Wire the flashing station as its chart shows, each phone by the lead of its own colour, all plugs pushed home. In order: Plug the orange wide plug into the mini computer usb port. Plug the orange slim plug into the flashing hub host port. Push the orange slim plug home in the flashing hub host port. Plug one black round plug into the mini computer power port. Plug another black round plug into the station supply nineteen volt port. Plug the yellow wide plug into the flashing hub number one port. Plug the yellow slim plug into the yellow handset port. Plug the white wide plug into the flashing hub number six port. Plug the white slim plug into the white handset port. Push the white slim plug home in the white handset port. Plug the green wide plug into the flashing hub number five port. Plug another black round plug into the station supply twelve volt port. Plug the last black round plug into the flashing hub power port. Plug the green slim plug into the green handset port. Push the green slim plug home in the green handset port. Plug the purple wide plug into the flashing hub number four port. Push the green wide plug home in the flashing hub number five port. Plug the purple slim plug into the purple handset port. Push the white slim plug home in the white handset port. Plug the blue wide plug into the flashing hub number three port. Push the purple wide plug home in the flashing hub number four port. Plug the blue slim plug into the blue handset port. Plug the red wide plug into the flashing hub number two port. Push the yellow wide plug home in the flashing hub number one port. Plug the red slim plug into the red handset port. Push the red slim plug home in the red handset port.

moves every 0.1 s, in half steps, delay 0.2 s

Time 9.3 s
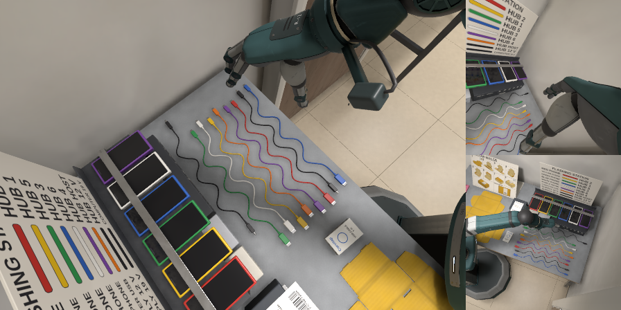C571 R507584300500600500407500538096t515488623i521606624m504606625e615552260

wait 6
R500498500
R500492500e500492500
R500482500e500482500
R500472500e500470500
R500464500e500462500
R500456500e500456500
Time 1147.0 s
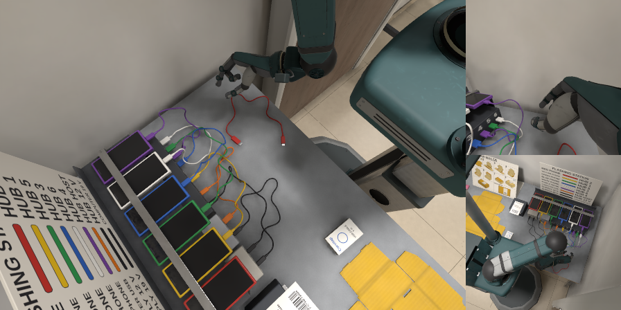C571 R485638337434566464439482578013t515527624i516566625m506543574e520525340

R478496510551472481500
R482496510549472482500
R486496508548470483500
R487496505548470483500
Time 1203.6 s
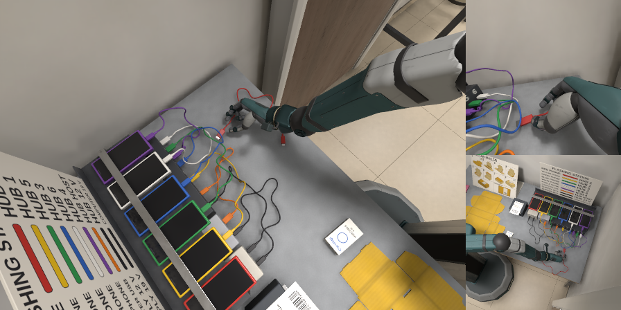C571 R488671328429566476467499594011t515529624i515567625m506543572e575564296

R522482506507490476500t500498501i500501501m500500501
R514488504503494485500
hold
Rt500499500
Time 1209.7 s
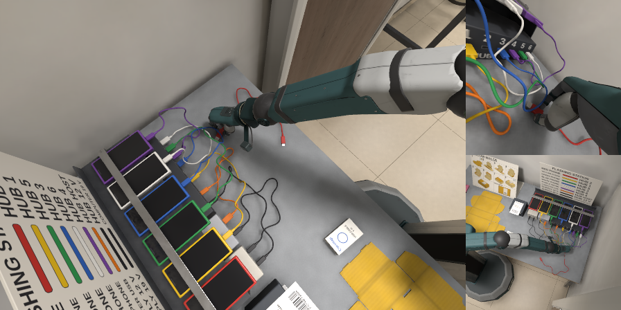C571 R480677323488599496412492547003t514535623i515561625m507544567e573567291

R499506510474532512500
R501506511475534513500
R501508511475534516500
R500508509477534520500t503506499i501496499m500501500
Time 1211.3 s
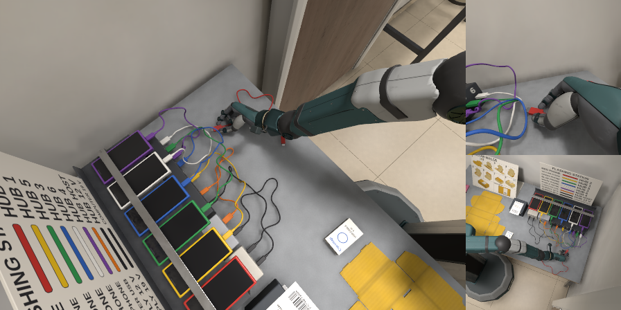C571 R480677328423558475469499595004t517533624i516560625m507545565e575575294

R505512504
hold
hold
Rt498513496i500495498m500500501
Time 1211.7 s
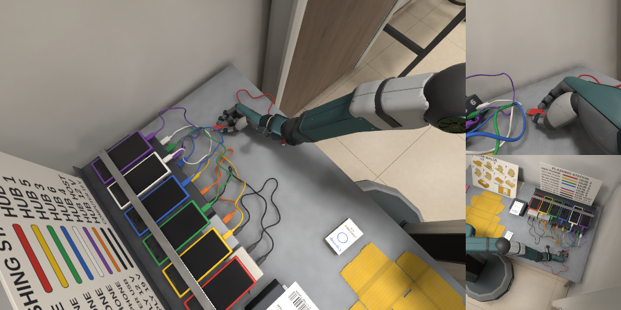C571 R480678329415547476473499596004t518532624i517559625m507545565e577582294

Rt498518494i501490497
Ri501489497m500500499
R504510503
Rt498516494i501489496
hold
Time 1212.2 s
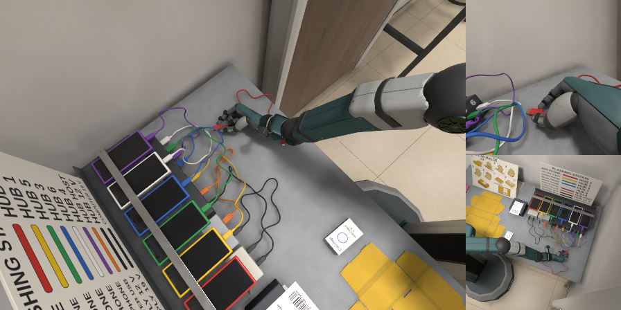C571 R480678329415547477473499596003t518533624i517559625m507545565e577582294

hold
R504504503
R504498503
R504490503
R505484504501500497500
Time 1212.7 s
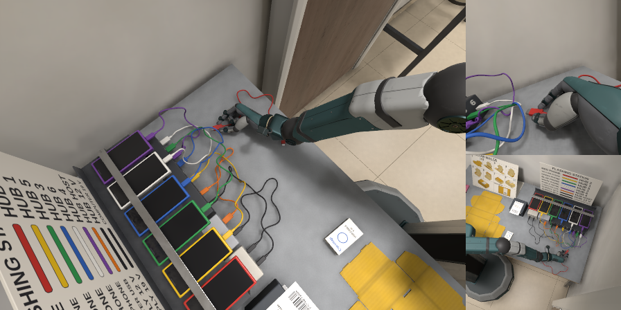C571 R480678329415547477473500596003t517534624i516559625m507545564e577582294

R504476507502498492500
R507476508503498485500
R507474508505496484500
R508476507505496484500
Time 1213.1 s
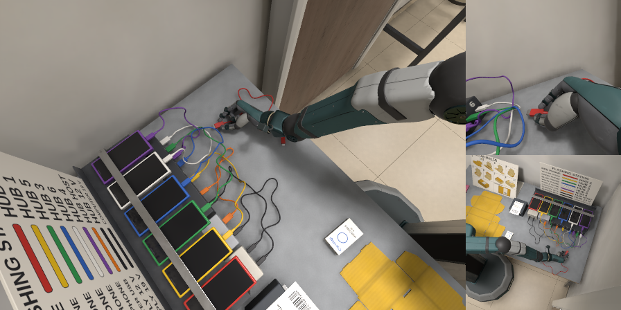C571 R481674330417551477473500596002t514535623i516560625m507545564e576577295

R505484504
hold
Rt502516495m500501499
hold
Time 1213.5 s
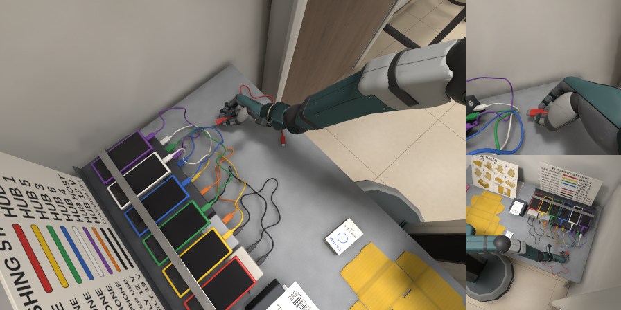C571 R482671331422558476471500596002t514535623i516560625m507545564e575568296

hold
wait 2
R503506501502498492500
R504512500504494486500
R504514500505494484500
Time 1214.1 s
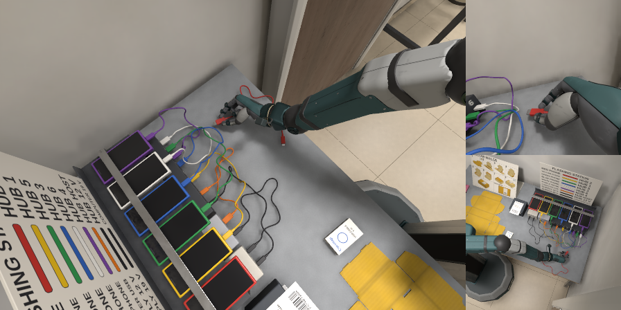C571 R482671331422558476471500596002t514536623i516561625m507546563e575568296

R504516500505492484500
R503512501506492485500
R502508499506492485500
R502504499507492487500
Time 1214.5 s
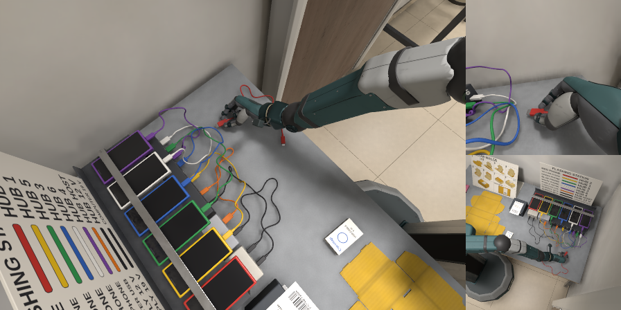C571 R483674331430567475467500594002t514536623i516561625m507546563e575568296

R502502499505492488500
R502502499505492488500
R501502497504492486500
R503502496504492486500t503514495i502486496
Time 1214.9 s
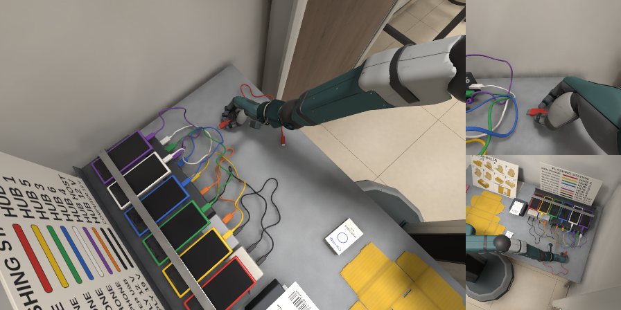C571 R484676331438574475462500592002t514536623i516561625m507546563e575567296

R501502497505492488500
hold
R502502499501498497500
hold
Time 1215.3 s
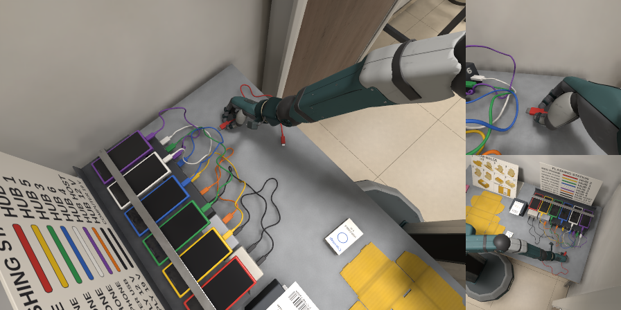C571 R484676330446580474457500590002t515536623i516562626m507546563e575566296

R500500500
hold
hold
R500496500
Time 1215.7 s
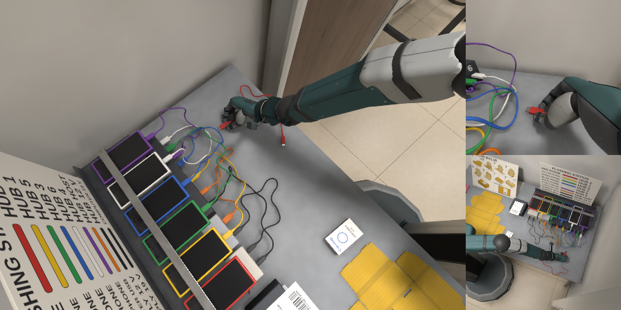C571 R485677330447581474456500590002t516536623i516562626m507545563e575565296

R500492500
R500488500
R500486500
R503484501499502503500
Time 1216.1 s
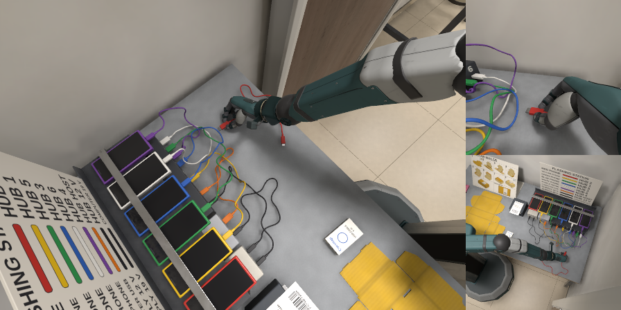C571 R485676330447581474456500590002t516536623i516562626m507545563e575565296

R504482503497506506500
R506480503496506509500
R506480503496506509500
R505482502496506509500
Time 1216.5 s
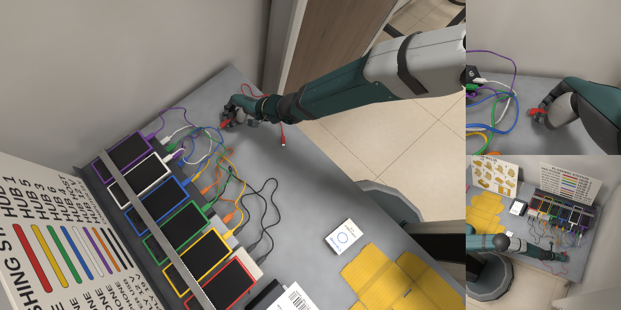C571 R485673330445580474458500591002t516536623i516562626m507545563e575562296

R504482503496506509500
R503488501
hold
R500500500
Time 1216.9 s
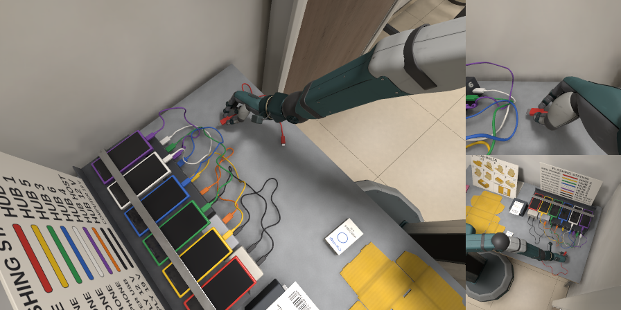C571 R486669331439575475462500592002t516536623i516562626m507545563e575558297

hold
hold
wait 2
R503484501
R507468501498502501500
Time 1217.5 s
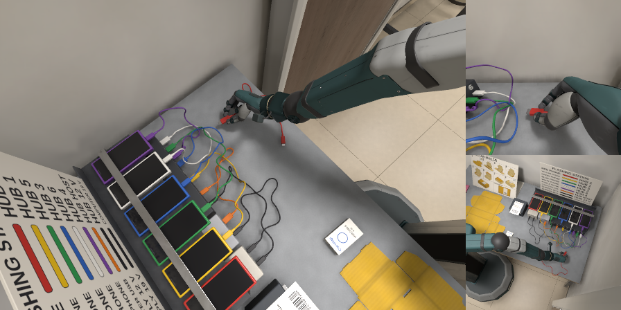C571 R486668331438575475462500593002t516536623i516562626m507545563e575558297

R514458492499502503500t500513495
R524464478497500504500
R533468461498500505500
R539474451497500506500
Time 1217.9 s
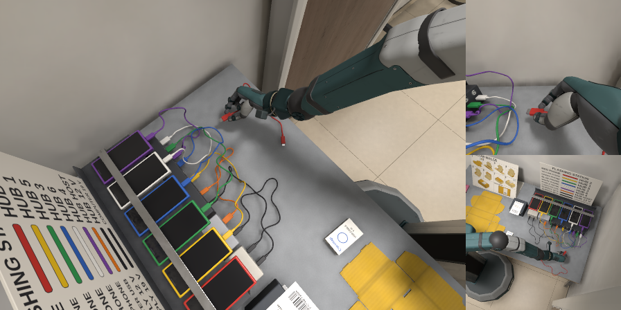C571 R488662330437574475463500593002t515536623i516562626m507545563e576552297

R542476447498500508500
R542476447498498508500
R542476447497498506500
R538478449497498506500
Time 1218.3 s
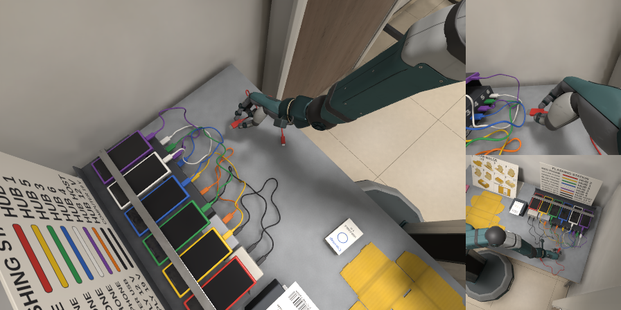C571 R496656321434570474463500593002t514536623i516562626m507545563e576542294

R525486466
hold
hold
hold
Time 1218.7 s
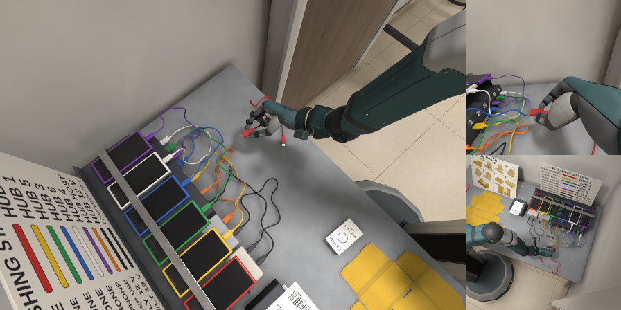C571 R503652313431567472462500593002t514536623i516562626m507545563e577536291

hold
hold
hold
B504500500
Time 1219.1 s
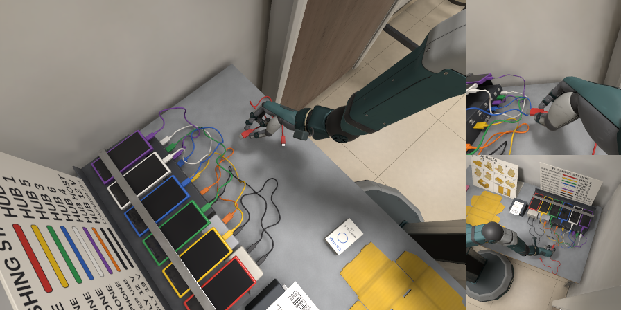C571 R502652312432567472462500592002t514536623i516562626m507545563e577536291

B515500500
Rt503512496i502486495 B531500500
B544500499
B549500499
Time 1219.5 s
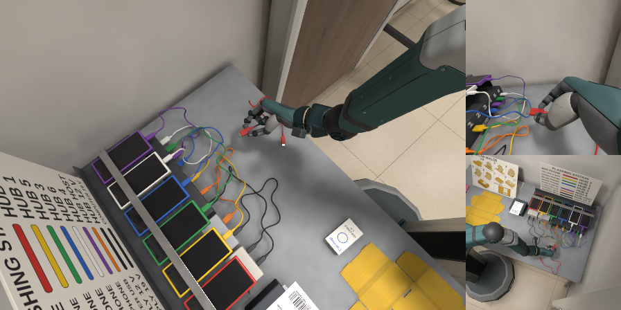C571 R500652315431567472462500592002t514537623i516562626m507545563e575536293

B545500499
B533500499
B515500500
hold
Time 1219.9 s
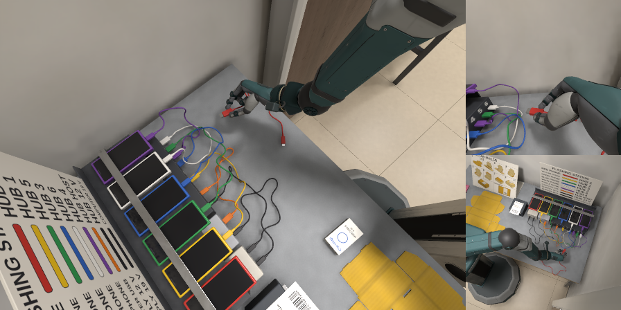C571 R488653330432567472462500593002t515536623i516562626m507545563e563536307

hold
hold
hold
hold
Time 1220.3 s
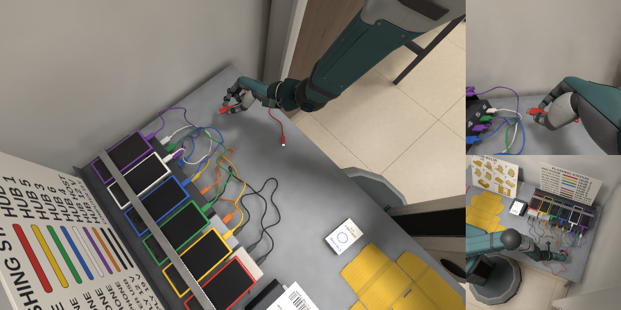C571 R487652331431567472462500592002t515536623i516561626m507545563e561536309

hold
hold
R481502486497498504500
R460504469497496506500
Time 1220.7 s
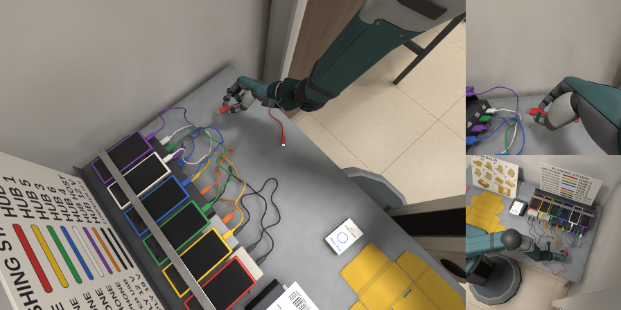C571 R487652331432567472462500592002t515536623i516561626m507545563e561536309

R452506458495494507500
R452506458495494507500
R456508462497494506500
R463512466498494505500
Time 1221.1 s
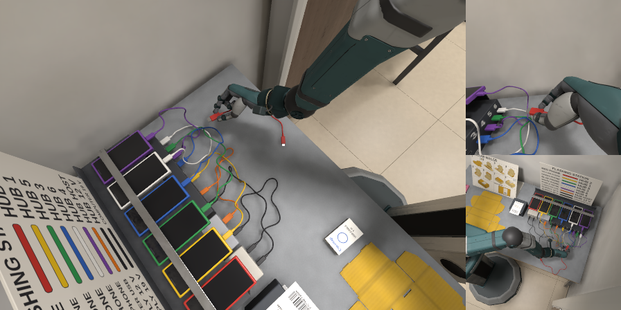C571 R480653326430564469460501592002t515536623i516561625m507545563e559539306

R468514467497494504500
R474516469498494501500
R476518470498494501500
R479522470500494500500
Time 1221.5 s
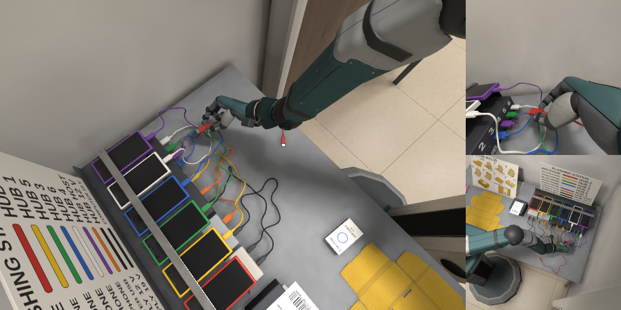C571 R472656318429561464456501590002t515536623i516561625m507545563e556544302

R482518471500494500500
R487516473500496500500
R495514475500496500500t501513495i502487496
R497512474500496500500
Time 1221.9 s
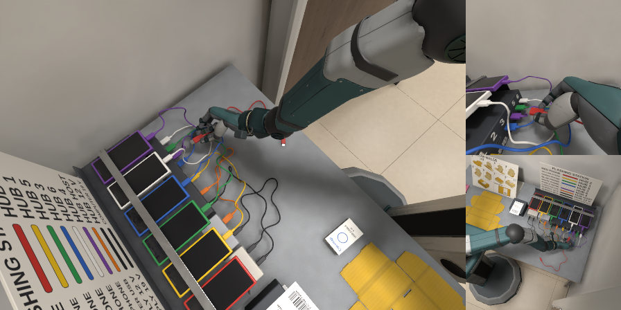C571 R467660312431561461452501588002t515536623i516561625m507545563e554549299

R502510474500496500500
R506508474500496500500
R512506475500496500500
R513502477
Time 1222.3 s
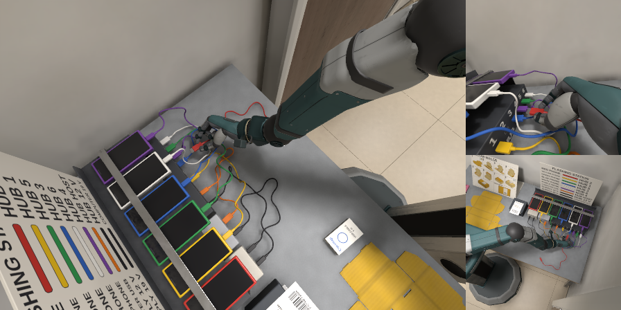C571 R467662306432561459449501586002t515536623i515562626m507545563e553551296

R514502479500496500500
R514502479t501511497i502485495
R515502478500496500500
R515500478
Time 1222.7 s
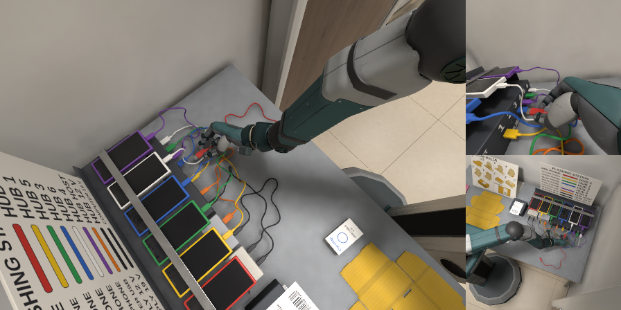C571 R470663302433561458447501585002t515536623i515562626m507545563e553551294

R515500478500496500500
R514502479
R508502486
hold
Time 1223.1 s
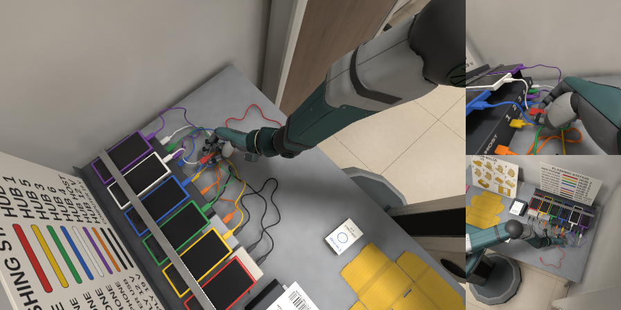C571 R473663297434561456445501584003t515535624i515561625m507545563e553550293

hold
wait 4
R504508498
R503514496
R502518495500500500500
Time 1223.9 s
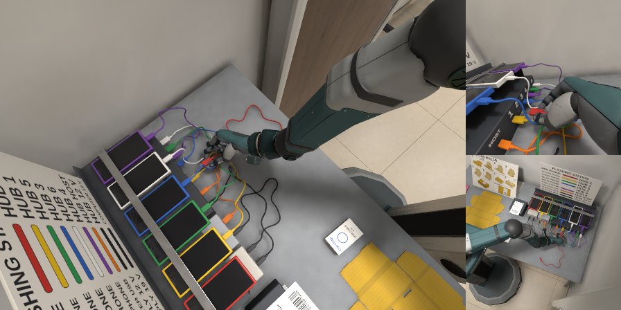C571 R474663296434561456445501583003t515535624i515561625m507545563e553550292

R500516496
R499514498
R496514502
R490510508
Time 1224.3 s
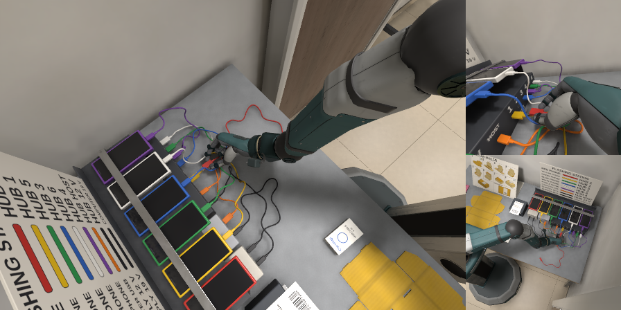C571 R474667295434561455445501583003t515535624i515561625m507545563e552553291

R485504510
R484502513
R484502513500502500500
R484502513
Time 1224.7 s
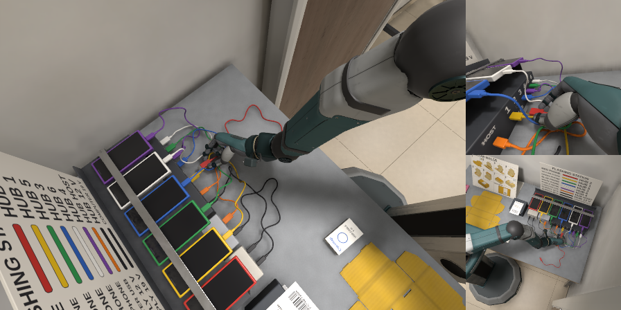C571 R471668296434561456445501583003t515535624i515561625m507545563e552555292

R483500514
R484502513500502500500
R483500514
R484500513
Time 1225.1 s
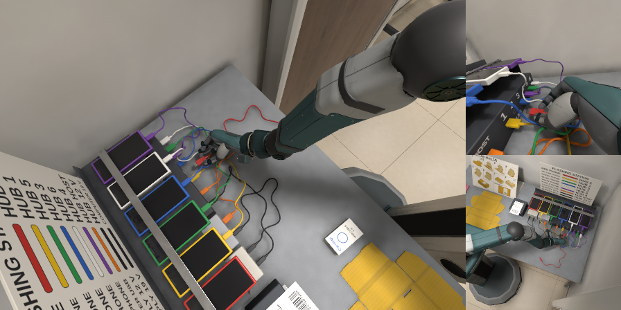C571 R468669299434561457446501584003t515535624i515561625m507545563e552557293

R484500513500502500500
R491500509
hold
hold
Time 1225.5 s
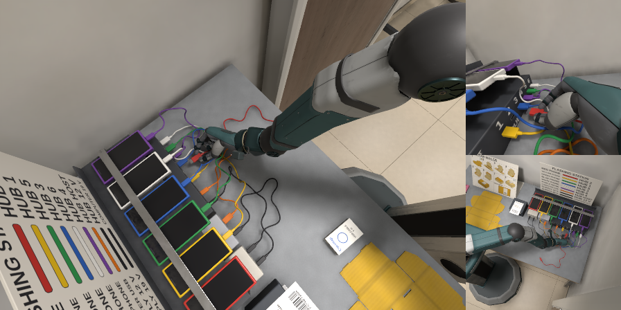C571 R465669302433561457447501585003t515535624i515561625m507545563e552559294

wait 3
R500500500
hold
hold
R499500494502498499500
R499500487503496496500
R498500483503494494500
R498500483502496492500
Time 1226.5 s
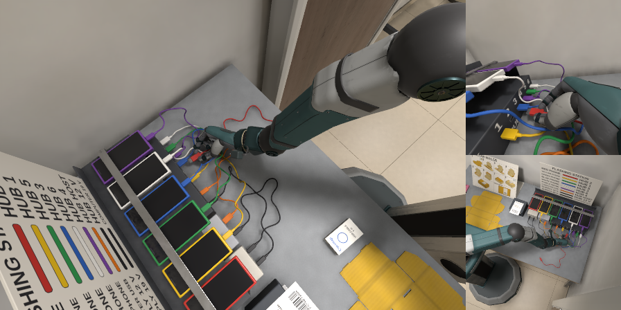C571 R465669302434561457447501585003t515535624i515561625m507545563e552559294

R496500484502496495500
R494500485
R493500488500498500500
R493498488500498500500
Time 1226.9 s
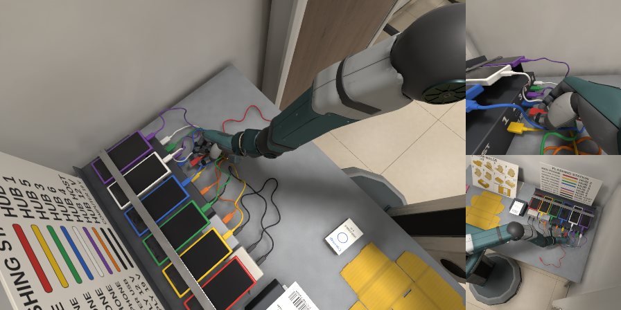C571 R464669298438565456444502583003t515535624i515561625m507545563e552558292

R493498488
R494498489500498500500
R496498493
hold
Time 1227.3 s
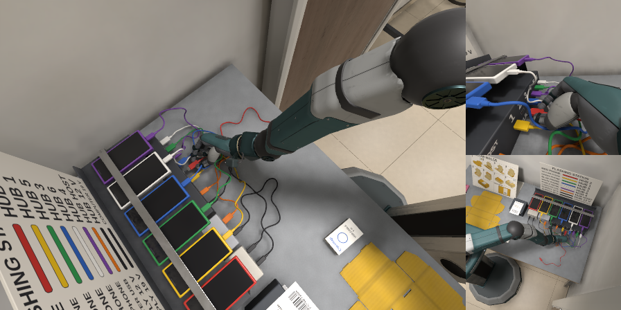C571 R463669296439565455443502582003t515535624i515561625m507545563e552558291

hold
hold
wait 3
R497502499
R496506500
